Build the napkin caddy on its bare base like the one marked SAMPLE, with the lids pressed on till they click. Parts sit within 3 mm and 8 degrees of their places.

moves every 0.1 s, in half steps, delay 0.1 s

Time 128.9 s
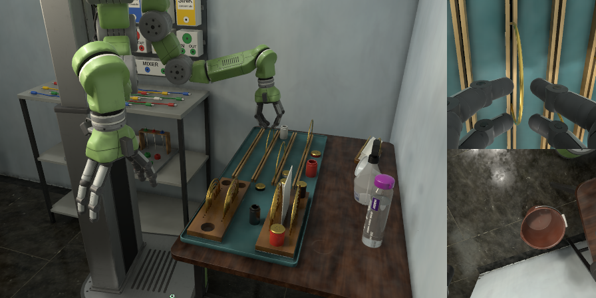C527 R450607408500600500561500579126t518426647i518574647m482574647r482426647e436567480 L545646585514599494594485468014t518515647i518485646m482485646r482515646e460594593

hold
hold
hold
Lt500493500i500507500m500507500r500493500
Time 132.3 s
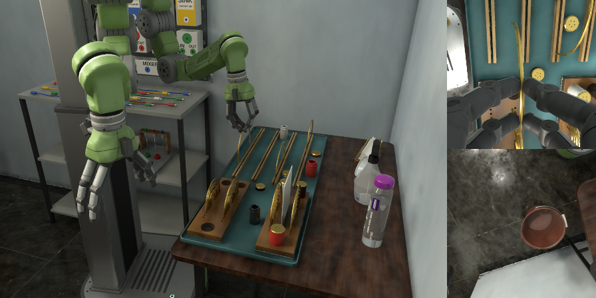C527 R450607408500600500561500579126t518426647i518574647m482574647r482426647e436567480 L516624530515599496593484468000t518508647i518492647m482492647r482508648e457590584

L450490408
L450492408
L451494412
L455500420
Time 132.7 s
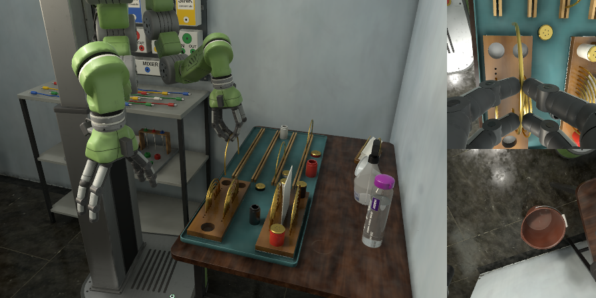C527 R450607408500600500561500579126t518426647i518574647m482574647r482426647e436567480 L505622509515599496594485468000t518508647i518492647m482492647r482508648e460588573

L461508428
L468520445
L478534462
L487550480
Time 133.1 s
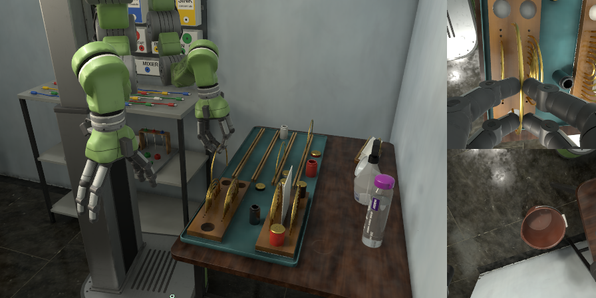C527 R450607408500600500561500579126t518426647i518574647m482574647r482426647e436567480 L497624493515599496594485468000t518508647i518492647m482492647r482508648e460587563

L494558492
L498558499
L499552502
L499538504
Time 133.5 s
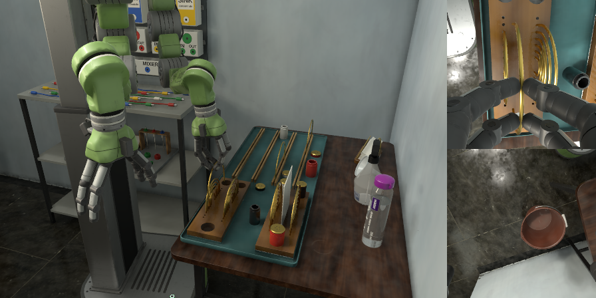C527 R450607408500600500561500579126t518426647i518574647m482574647r482426647e436567480 L495636489514599496594485468000t518508647i518492647m482492647r482508648e459589563

L499520504
L499508502
hold
hold
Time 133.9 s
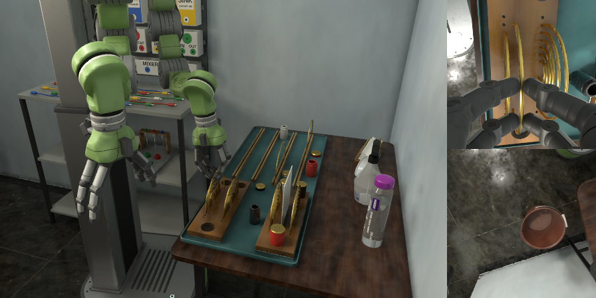C527 R450607408500600500561500579126t518426647i518574647m482574647r482426647e436567480 L495642489514599495594485468000t518508647i518492647m482492647r482508648e459590564

hold
L497498503
L494498507
L489498507498500499500
